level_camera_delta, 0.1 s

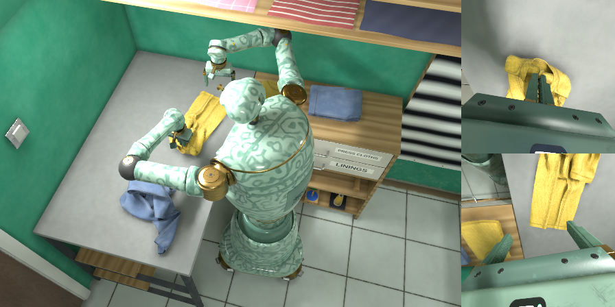R -81 1295 1208, -1 100 0, -99 -1 11, 110. L -254 1435 977, 4 99 10, -93 0 37, 4. Base. Camera 1501, -2 84 54, 100 2 0

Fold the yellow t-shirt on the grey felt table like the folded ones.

R500500500 L500506496500500499505 B500500500
